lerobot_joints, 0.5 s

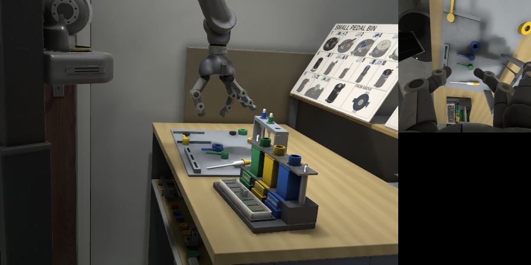R joints 32 28 12 122 -21 35 2, 477 -161 978, 0 -1 -100, 93 -37 1, 51, tips 0 -43 176, 30 124 157, 0 32 178, -30 125 157. Torso joints 867. Base. Camera -450 -1146 1234, 64 73 -24, 76 -65 6
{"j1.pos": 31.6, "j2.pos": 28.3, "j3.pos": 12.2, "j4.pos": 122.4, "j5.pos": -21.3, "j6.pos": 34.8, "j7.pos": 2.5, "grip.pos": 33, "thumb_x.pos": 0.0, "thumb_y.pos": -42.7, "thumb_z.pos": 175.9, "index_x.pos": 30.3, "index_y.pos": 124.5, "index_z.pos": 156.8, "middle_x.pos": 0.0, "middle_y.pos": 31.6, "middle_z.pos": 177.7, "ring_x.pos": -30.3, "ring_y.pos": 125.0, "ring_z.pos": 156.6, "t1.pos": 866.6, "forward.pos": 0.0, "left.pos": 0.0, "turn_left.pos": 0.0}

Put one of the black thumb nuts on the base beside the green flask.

{"j1.pos": 15.0, "j2.pos": 31.5, "j3.pos": 13.2, "j4.pos": 119.0, "j5.pos": -22.7, "j6.pos": 35.7, "j7.pos": 19.4, "grip.pos": 23, "thumb_x.pos": 0.0, "thumb_y.pos": -32.4, "thumb_z.pos": 174.9, "index_x.pos": 30.3, "index_y.pos": 122.0, "index_z.pos": 158.3, "middle_x.pos": 0.0, "middle_y.pos": 23.5, "middle_z.pos": 176.5, "ring_x.pos": -30.3, "ring_y.pos": 122.8, "ring_z.pos": 158.6, "t1.pos": 866.8, "forward.pos": 0.0, "left.pos": 0.0, "turn_left.pos": 0.0}
